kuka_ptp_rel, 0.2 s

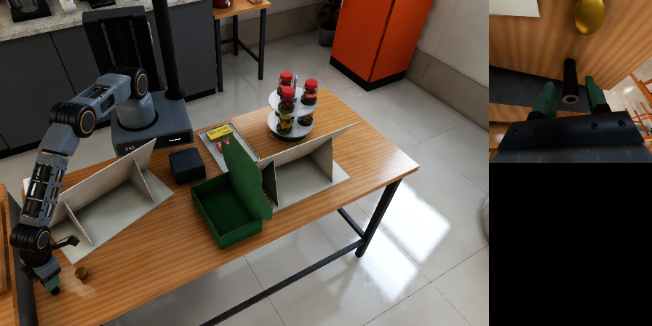R joints 30 70 54 -6 45 21, 610 -332 877, 13 -16 -98, 74 67 -1, 48. Torso joints 580. Base. Camera 1212 97 1864, -66 20 -73, 28 96 0

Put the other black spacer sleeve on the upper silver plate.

PTP_REL {A1 0.16, A2 0.01, A3 -0.04, A4 0.72, A5 0.10, A6 -0.57}
GRIP(7.7)
